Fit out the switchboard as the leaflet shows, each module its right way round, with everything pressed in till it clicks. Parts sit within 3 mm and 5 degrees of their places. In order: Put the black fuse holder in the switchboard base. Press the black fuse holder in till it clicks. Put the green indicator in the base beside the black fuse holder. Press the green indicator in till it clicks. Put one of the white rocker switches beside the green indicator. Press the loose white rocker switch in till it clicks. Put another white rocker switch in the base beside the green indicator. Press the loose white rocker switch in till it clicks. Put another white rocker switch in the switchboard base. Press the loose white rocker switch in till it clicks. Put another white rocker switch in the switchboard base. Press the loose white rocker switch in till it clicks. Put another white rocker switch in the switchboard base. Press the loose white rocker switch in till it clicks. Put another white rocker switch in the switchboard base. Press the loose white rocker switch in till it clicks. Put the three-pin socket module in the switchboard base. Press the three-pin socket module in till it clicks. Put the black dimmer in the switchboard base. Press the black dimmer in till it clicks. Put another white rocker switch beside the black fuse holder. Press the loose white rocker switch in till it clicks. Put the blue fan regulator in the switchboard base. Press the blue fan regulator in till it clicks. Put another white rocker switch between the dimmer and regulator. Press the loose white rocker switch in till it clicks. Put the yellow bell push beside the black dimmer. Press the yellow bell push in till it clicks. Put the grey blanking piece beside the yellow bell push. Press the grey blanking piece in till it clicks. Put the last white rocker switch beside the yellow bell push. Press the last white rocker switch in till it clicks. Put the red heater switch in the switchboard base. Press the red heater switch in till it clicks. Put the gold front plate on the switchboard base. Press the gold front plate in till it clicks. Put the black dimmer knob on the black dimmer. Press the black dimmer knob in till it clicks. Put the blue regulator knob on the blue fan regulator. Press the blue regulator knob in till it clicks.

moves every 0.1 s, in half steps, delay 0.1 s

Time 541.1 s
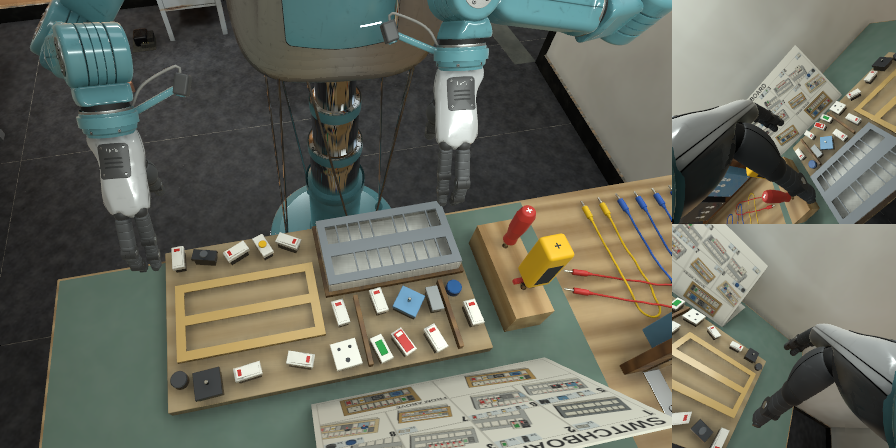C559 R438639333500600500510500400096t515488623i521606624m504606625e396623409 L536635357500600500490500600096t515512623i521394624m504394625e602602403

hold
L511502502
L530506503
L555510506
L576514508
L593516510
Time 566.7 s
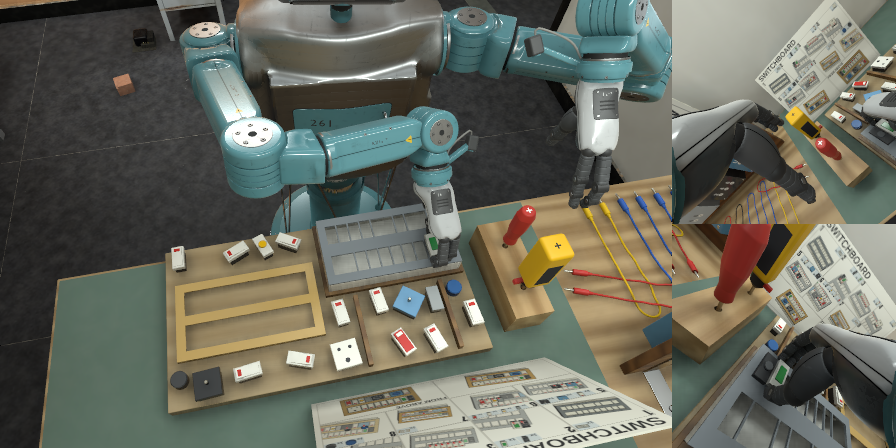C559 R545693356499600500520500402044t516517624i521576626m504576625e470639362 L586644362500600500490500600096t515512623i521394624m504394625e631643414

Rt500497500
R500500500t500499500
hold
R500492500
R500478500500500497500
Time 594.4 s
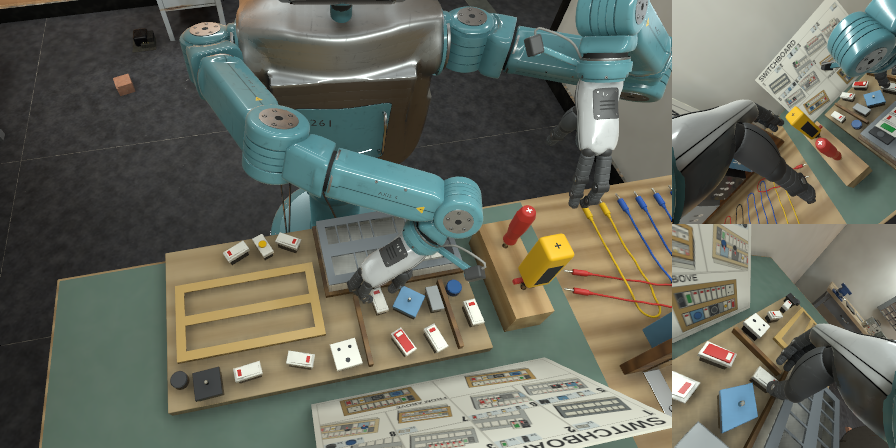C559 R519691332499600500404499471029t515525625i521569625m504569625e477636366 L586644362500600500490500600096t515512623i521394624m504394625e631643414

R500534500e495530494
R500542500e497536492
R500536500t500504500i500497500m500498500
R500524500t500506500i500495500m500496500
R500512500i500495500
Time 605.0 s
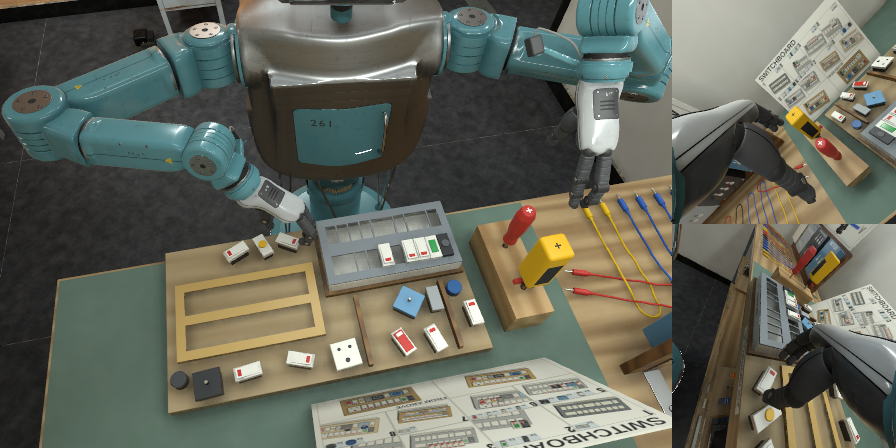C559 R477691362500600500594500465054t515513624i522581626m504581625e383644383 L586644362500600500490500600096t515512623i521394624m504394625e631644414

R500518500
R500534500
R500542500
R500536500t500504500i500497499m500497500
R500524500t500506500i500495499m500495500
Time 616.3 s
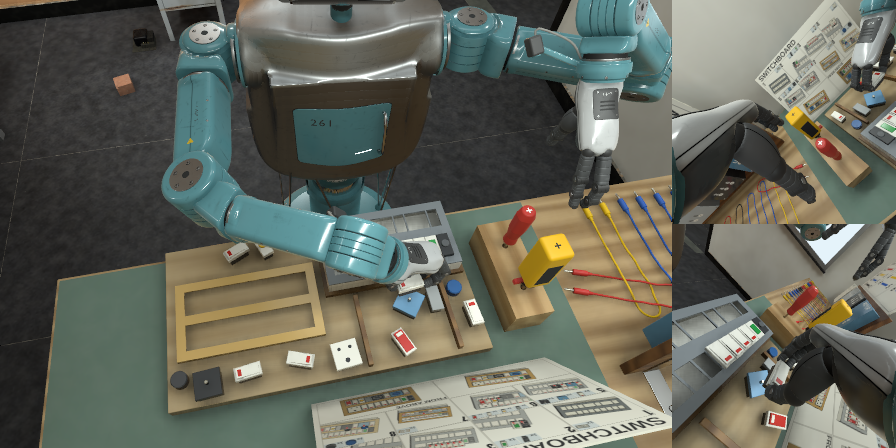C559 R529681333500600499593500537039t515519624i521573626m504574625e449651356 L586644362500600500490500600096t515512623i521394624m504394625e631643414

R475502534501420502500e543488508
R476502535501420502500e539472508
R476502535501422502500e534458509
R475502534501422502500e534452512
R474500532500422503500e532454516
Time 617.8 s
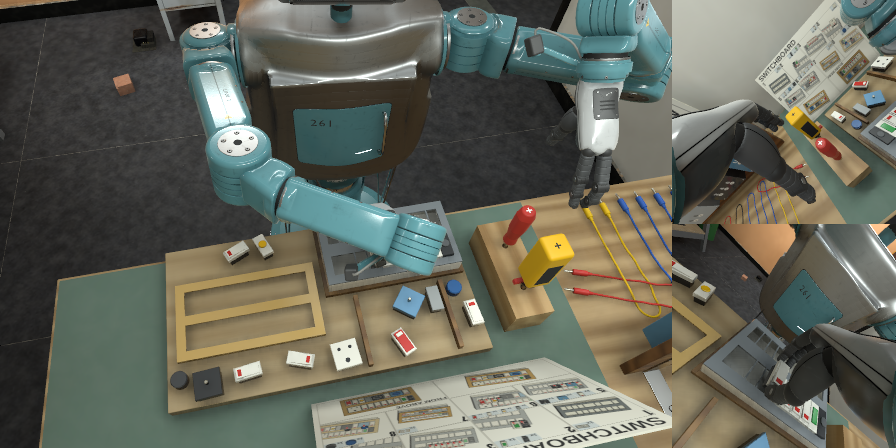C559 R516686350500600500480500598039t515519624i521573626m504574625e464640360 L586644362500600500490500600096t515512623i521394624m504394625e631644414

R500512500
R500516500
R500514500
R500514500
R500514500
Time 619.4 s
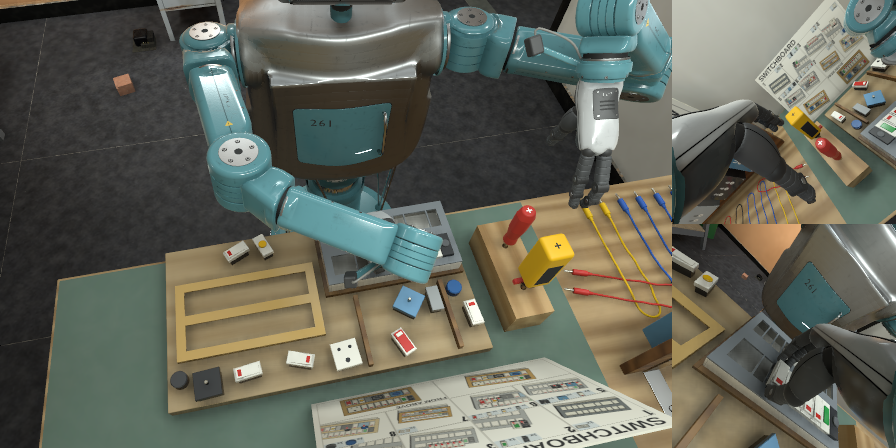C559 R516693351500600500480500598041t515518624i521574625m504574625e464644359 L586644362500600500490500600096t515512623i521394624m504394625e631644414

Rt500498500i500502500m500502500
Rt500498500i500503500m500503500
Rt500496500i500503500m500503500
Rt500498500i500503500
hold
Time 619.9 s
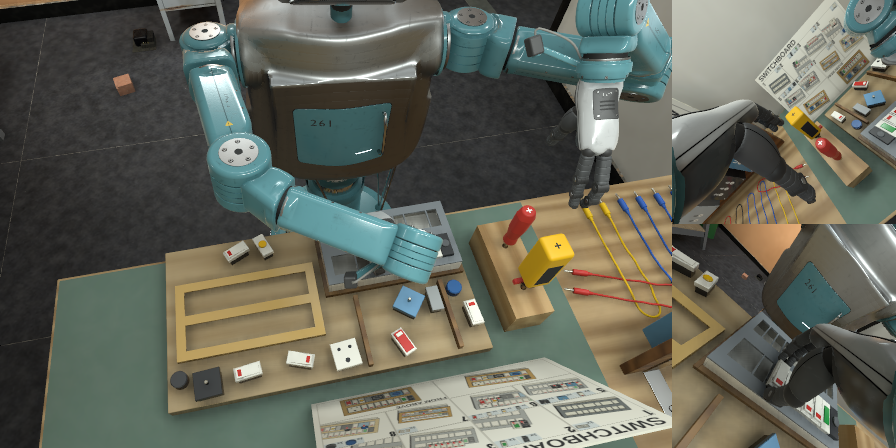C559 R516693350500600500480500598048t515515624i521578626m504578625e464644359 L586644362500600500490500600096t515512623i521394624m504394625e631644414

hold
R500488500t500501500
R500470497
R501464494
R502474489
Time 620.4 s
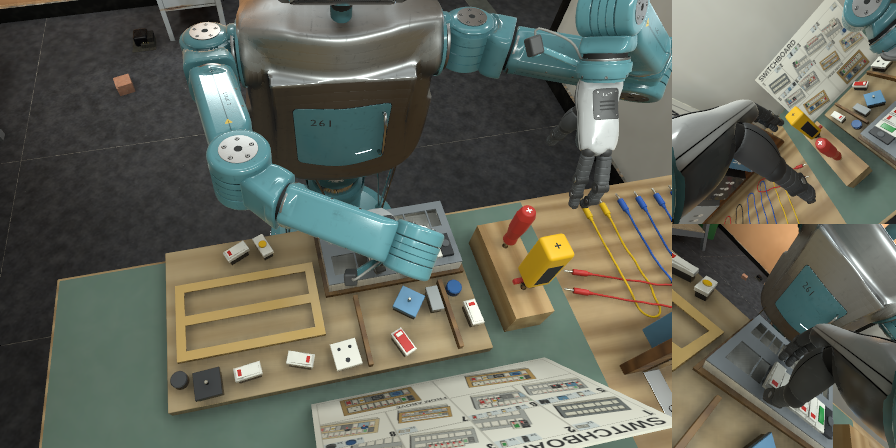C559 R517689350500600500481500598049t515515624i521579625m504579625e464643360 L586644362500600500490500600096t515512623i521394624m504394625e631644414

R506488478
R508498467e540490517
R508504467e543490520
R505508476e532496516
R503514488
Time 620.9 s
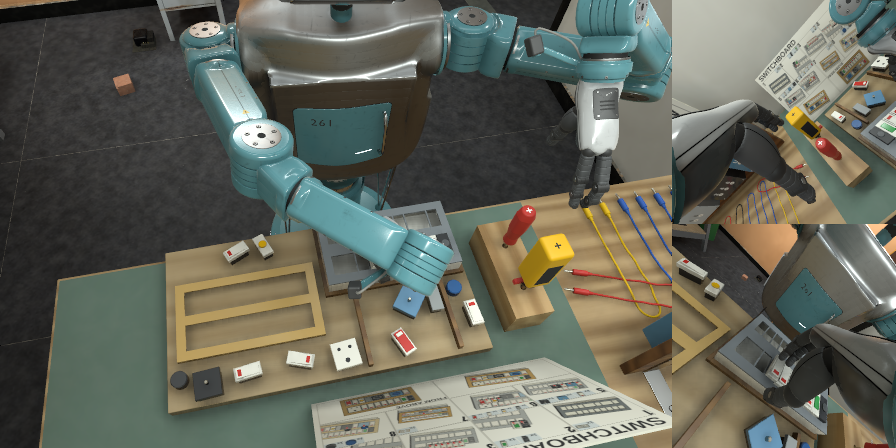C559 R518687344500600501481499598049t515515624i521579625m504579625e472640363 L586644362500600500490500600096t515512623i521394624m504394625e631643414

R501514494
R500518500
R500528500
R499532498
R500526497
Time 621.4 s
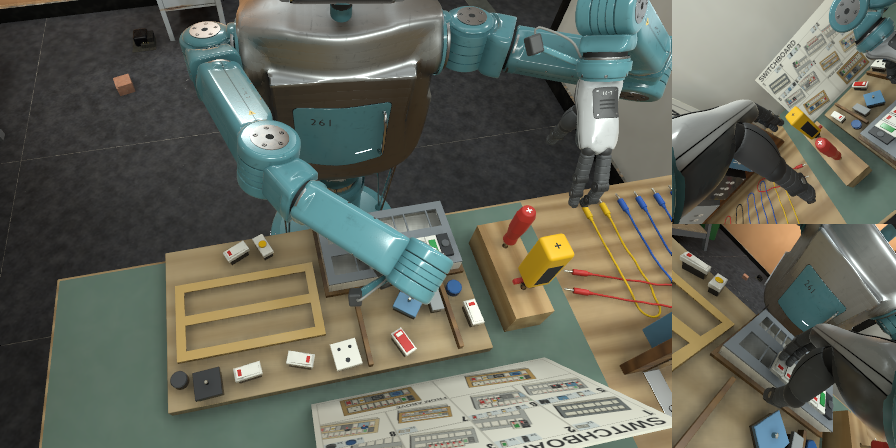C559 R518691343500600501480499598049t515515624i521579625m504578624e474642364 L586644362500600500490500600096t515512623i521394624m504394625e631643414

hold
Rm500502501
Ri501501501m500502502
R502516496m501503502
R501496494494502499500
R498476491494508499500t500498500i501504500m500506502
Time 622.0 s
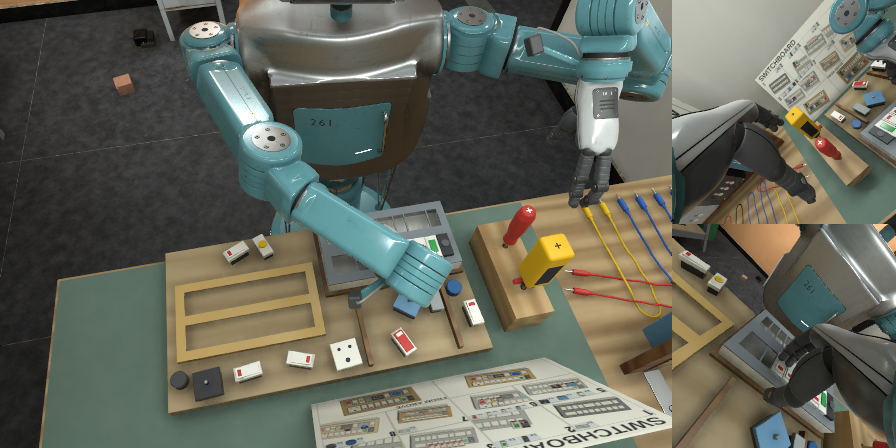C559 R518691343500600502481498598048t515515624i521578626m504578625e474643364 L586644362500600500490500600096t515512623i521394624m504394625e631644414

R483464478497528500500m500506501
R469466466498550501500m500502499
R458482454500568500500i499500500m500499499
R454496449500574500500t500499500
R453500448500578500500
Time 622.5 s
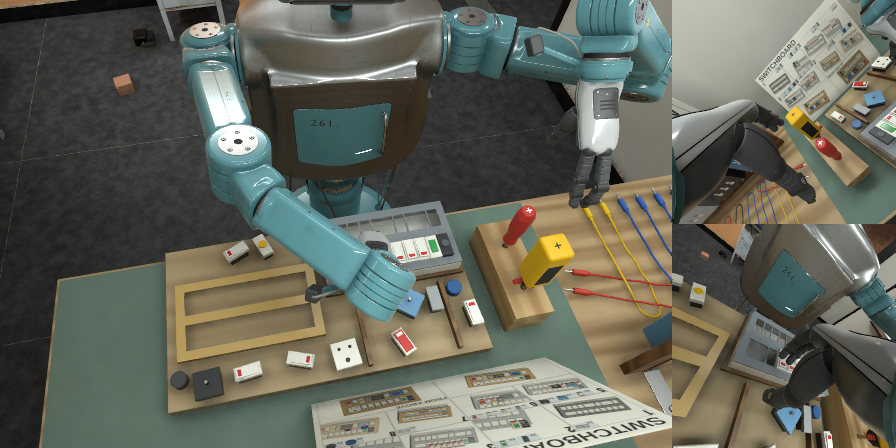C559 R511685335500600500520500598054t515513624i521582625m504582625e464640360 L586644362500600500490500600096t515512623i521394624m504394625e631643414

R453500448499578498500
R453502448499576498500e403496491
R453502448500576500500e409494499
R455502446500576500500e414494505
R453502448500578500500e416492508
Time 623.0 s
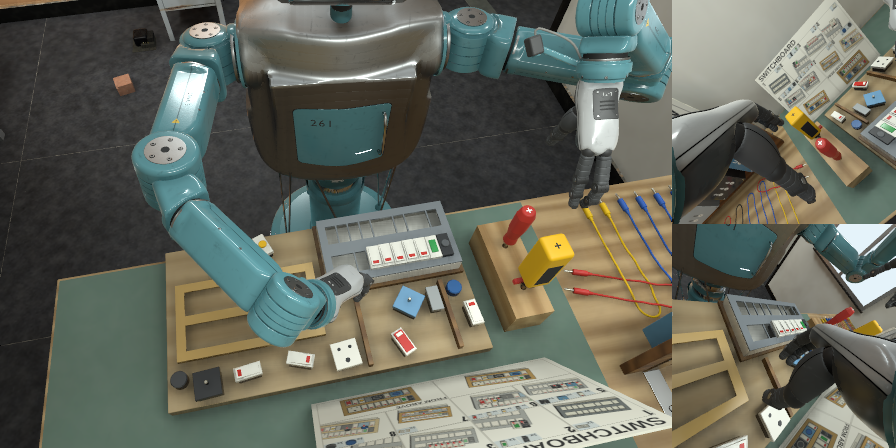C559 R499685321499600500578501562054t515513624i521581625m504582625e439640356 L586644362500600500490500600096t515512623i521394624m504394625e631644414

R453502448499578498500e420488513
R454502449499576498500e426486518
R458504454499570498500
R464510459500560500500
R476524471500540500500
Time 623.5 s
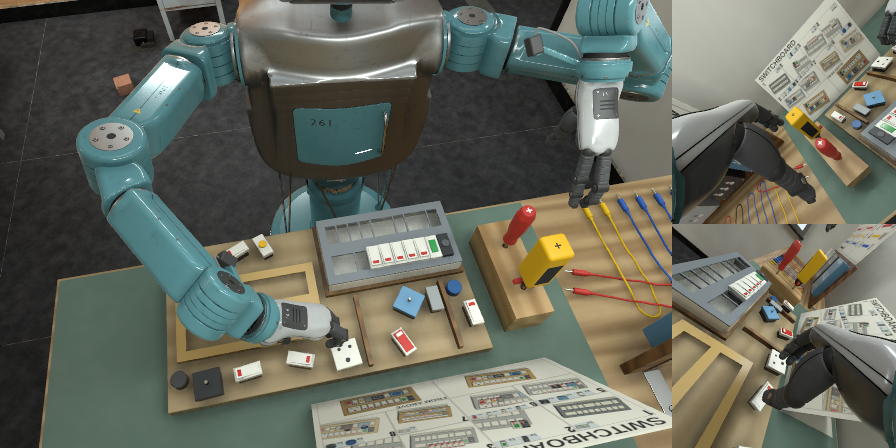C559 R487686309500600500600500500054t515513624i521581625m504582625e420637360 L586644362500600500490500600096t515512623i521394624m504394625e631643414

R486532485500522500500
R495526496
hold
hold
hold
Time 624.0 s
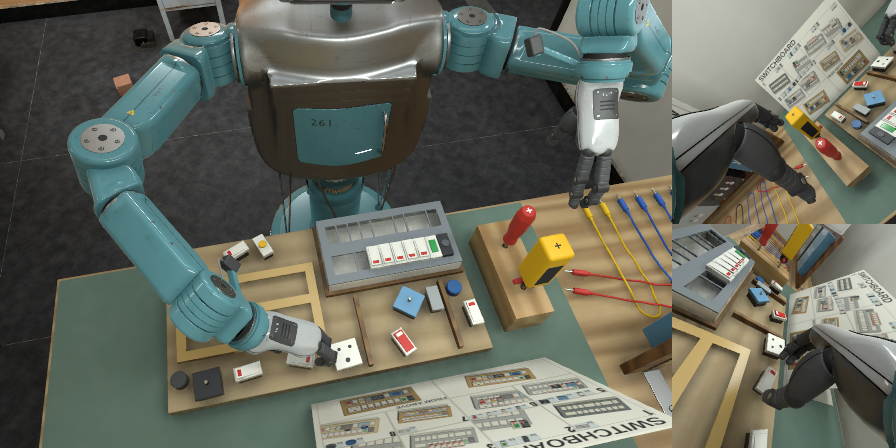C559 R485691306500600500599500486054t515513624i521581625m504582625e416639361 L586644362500600500490500600096t515512623i521394624m504394625e631643414

R502518499
R502534499
R500542500e500514497
R500536500t500503500i500497500m500497500
R501524502t500505500i500495500m500495500
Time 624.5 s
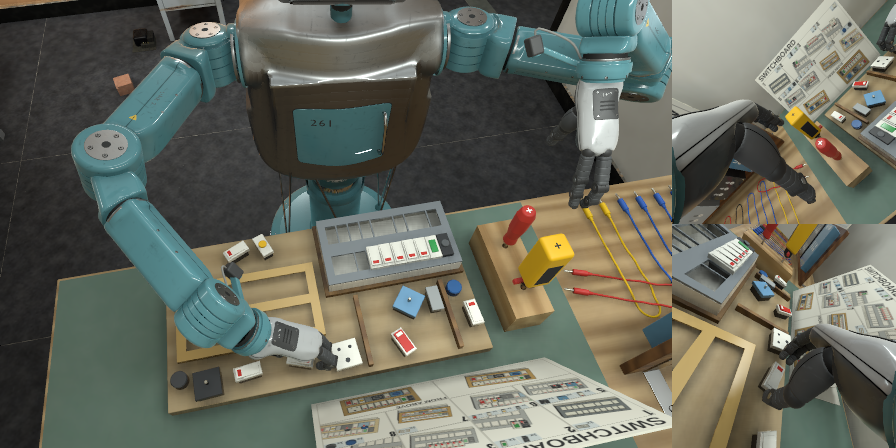C559 R485698306500600500599500486054t515513624i521581625m504582625e416641361 L586644362500600500490500600096t515512623i521394624m504394625e631644414

R501512502m500495500
Rt500504500i500495500m500495500
Rt500504500i500495500m500495500
Rt500504500m500495500
Rt501508499i500495499m500498499
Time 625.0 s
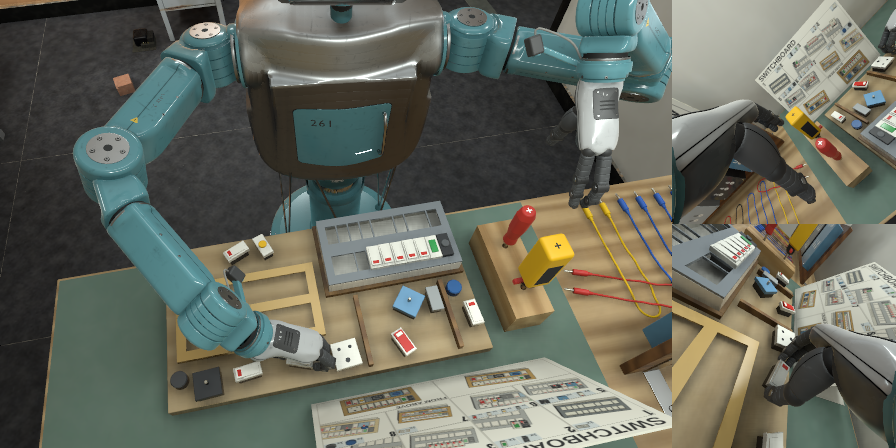C559 R485700306500600500599500486042t515517624i521574626m504574626e416642360 L586644362500600500490500600096t515512623i521394624m504394625e631644414

Rt502525494i500485496m500493497
R500488500t504540486i500475492m500488495
R500464500
R504436505500506500500i499475493m500486497
R509412516500514500500t503535489i499476494m500487497e490446513
R522416536500530500500t502531491i499479495m500489498e481424524
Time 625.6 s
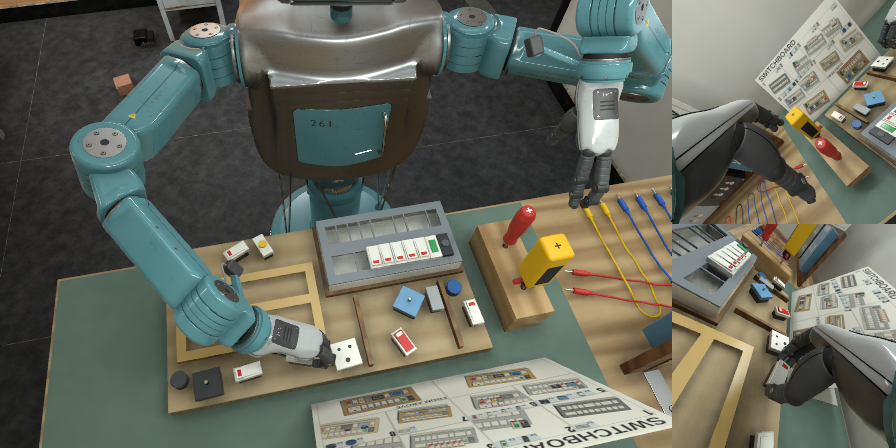C559 R485693306500600500599500485038t515520624i522573625m504574625e416639361 L586644361500600500490500600096t515512623i521394624m504394625e631644414

R537450560500548500500t502525494i499483496m500491498e482406536 Le499500498
R547480575500560500500t501518496i499488497m500493498
R548494577502560499500t501513497i499491498m500495498
R544496572502556499500t501510499i499493499m500496499
R542500569502554499500t501508499i500494499m500497499
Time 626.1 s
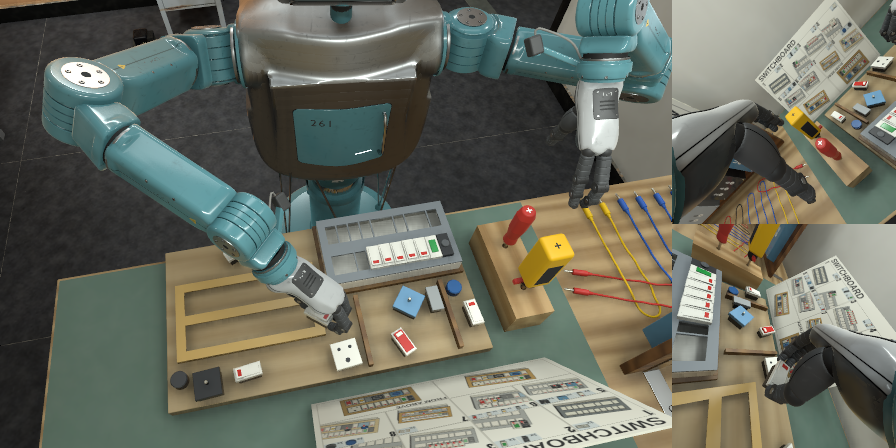C559 R495681321499600500584500446040t515519624i521573625m504574625e415615370 L586644362500600500490500600096t515512623i521394624m504394625e631644414

R539500566502554499500t502514498i500491498m500495499e582410546
R539500566502554499500t502522495i500487497m500493498e568444531
R540502563500554500500t502524494i499486497m500492498e556476511
R545506569500560500500t502524494i499486497e559496495
R546510571499560498500e566510485
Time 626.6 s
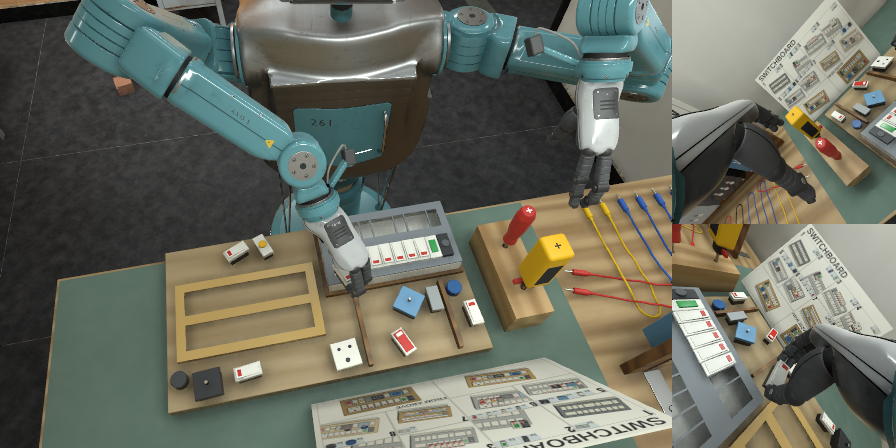C559 R505681338499600500550501414039t515519624i521573625m504574625e432596379 L586644362500600500490500600096t515512623i521394624m504394625e631644414

R535522554499544498500e554524475
R519530528502524499500t502522495e534530472
R506524511502510499500e514522482
Re504510492
Rt501521495i500486497m501493498
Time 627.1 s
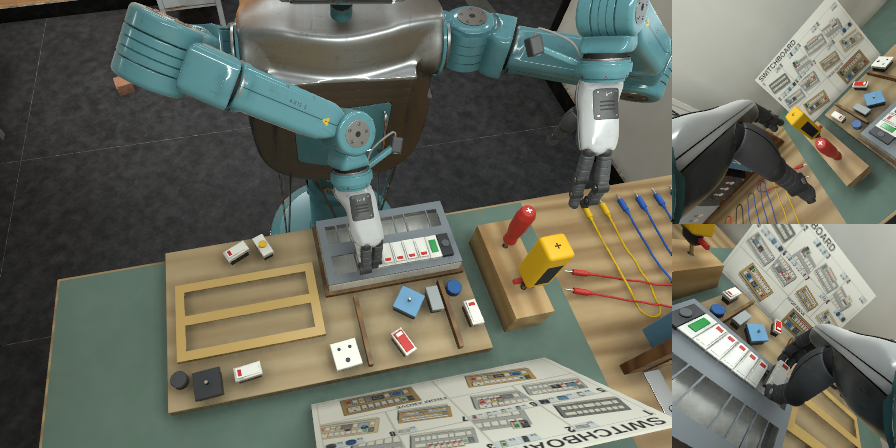C559 R512686349500600500520500402039t515519624i520573625m504574625e444601373 L586644361500600500490500600096t515512623i521394624m504394625e631644414

Rt501520495i500487497
Rt501520496
R500504500
R500510500500498500500t501521495m500493498e497514490
R501514502e495520484
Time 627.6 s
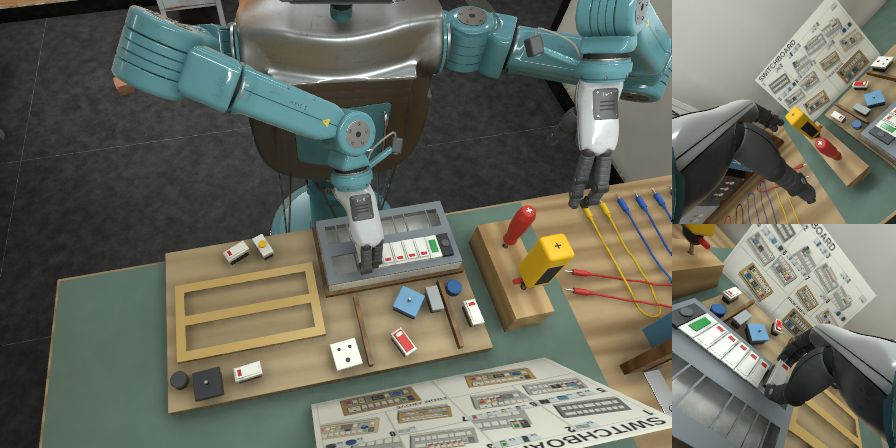C559 R512687349500600500520500402039t515519624i521573625m505574625e444602373 L586644361500600500490500600096t515512623i521394624m504394625e631643414

R500514500500498500500e495522484
R500514500e498518487
R500514500
R500514500
R500516500e499516488
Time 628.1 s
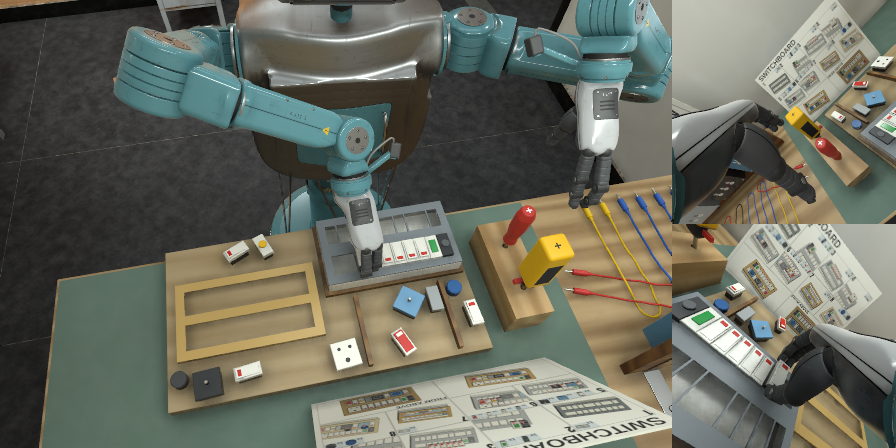C559 R512690349500600500521500402039t515519624i521573625m505574625e443606370 L586644362500600500490500600096t515512623i521394624m504394625e631644414

R500514500e498518487
hold
Rt502523495i500486497
Rm500492498
Rt502524494i499485496
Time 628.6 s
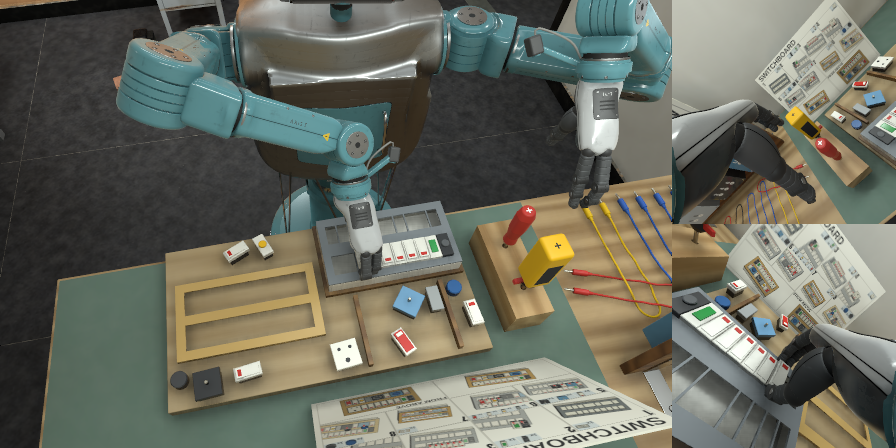C559 R512693349500600500521500402039t515519624i521573625m505574625e443609368 L586644362500600500490500600096t515512623i521394624m504394625e631643414

Rt501518497i499489498m500494499
Rt500506499i500496499m500498499
Rt500499500i501501500m500501500
Rt500499500i500501500m500501500
Rt500498500i500502500m500502500
Rt500498500i500502500m500503500
Rt500497500i500504500m500504500
hold
